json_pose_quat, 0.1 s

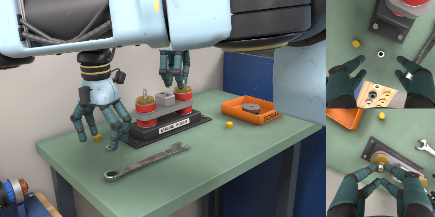R 510 -53 110, 0 0 -100, -51 86 0, 13, tips 18 -14 131, 19 15 131, -19 6 130, -19 -6 130. L 482 182 41, 0 -1 -100, -93 -36 0, 66, tips 18 42 130, 19 -41 131, -19 -41 131, -19 41 131. Base. Camera -119 495 346, 73 -59 -35, -64 -77 -4
{"right": {"position": [0.510, -0.053, 0.110], "rotation": [0.001, 0.266, -0.964, 0.000], "gripper": 0.013, "thumb": [0.018, -0.014, 0.131], "index": [0.019, 0.015, 0.131], "middle": [-0.019, 0.006, 0.130], "ring": [-0.019, -0.006, 0.130]}, "left": {"position": [0.482, 0.182, 0.041], "rotation": [0.001, 0.825, -0.566, 0.003], "gripper": 0.066, "thumb": [0.018, 0.042, 0.130], "index": [0.019, -0.041, 0.131], "middle": [-0.019, -0.041, 0.131], "ring": [-0.019, 0.041, 0.131]}, "base": [0.000, 0.000, 0.000]}

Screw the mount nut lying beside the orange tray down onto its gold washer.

{"right": {"position": [0.512, -0.064, 0.111], "rotation": [0.002, -0.023, -1.000, 0.000], "gripper": 0.001, "thumb": [0.018, -0.010, 0.129], "index": [0.019, 0.008, 0.128], "middle": [-0.019, -0.001, 0.127], "ring": [-0.019, 0.001, 0.127]}, "left": {"gripper": 0.067, "thumb": [0.019, 0.042, 0.130], "middle": [-0.019, -0.042, 0.131], "ring": [-0.019, 0.042, 0.131]}}
